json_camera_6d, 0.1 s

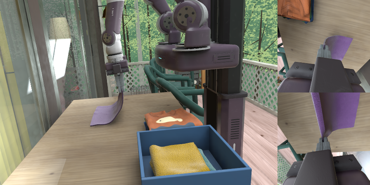R -93 -70 1155, 18 95 26, -98 19 -3, 4. L -75 -15 938, 17 95 25, -98 18 -3, 4. Base. Camera 373, -8 -96 -26
{"right": {"position": [-0.093, -0.070, 1.155], "rotation": [0.078, 0.251, -0.965, -0.981, 0.190, -0.030], "gripper": 0.004}, "left": {"position": [-0.075, -0.015, 0.938], "rotation": [0.077, 0.243, -0.967, -0.982, 0.185, -0.032], "gripper": 0.004}, "base": [0.000, 0.000, 0.000]}

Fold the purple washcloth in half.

{"right": {"position": [-0.080, -0.063, 1.159], "rotation": [0.087, 0.246, -0.965, -0.977, 0.209, -0.034], "gripper": 0.000}, "left": {"position": [-0.062, -0.007, 0.940], "rotation": [0.077, 0.246, -0.966, -0.977, 0.210, -0.024], "gripper": 0.000}, "base": [0.000, 0.000, 0.000]}
